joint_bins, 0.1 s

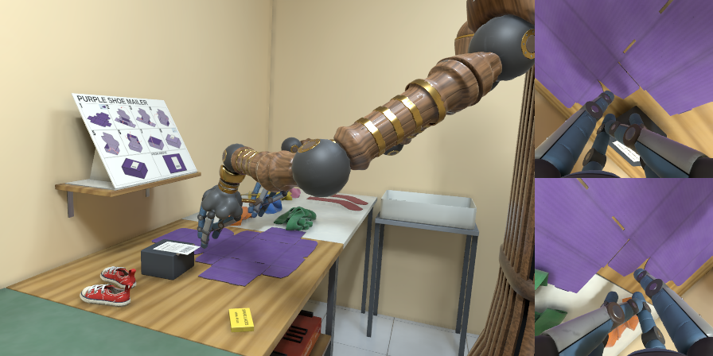R joints 50 58 -90 88 52 -66 39, 809 -232 91, 37 17 -91, 93 -3 37, 0, tips 0 27 161, 32 5 190, -1 36 190, -32 3 190. L joints 43 57 -89 88 48 -67 48, 807 145 92, 37 -17 -91, -93 -3 -37, 0, tips 0 -28 161, 32 -5 190, -1 -36 190, -32 -3 189. Torso joints 402. Base. Camera 206 1184 471, 37 -91 -16, -92 -38 3

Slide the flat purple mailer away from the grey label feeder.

128 125 127 124 126 131 126 0 128 128 128 128 128 128 128 128 128 128 128 128 127 125 127 124 126 132 126 0 128 128 128 128 128 128 128 128 128 128 128 128 128 128 128 128
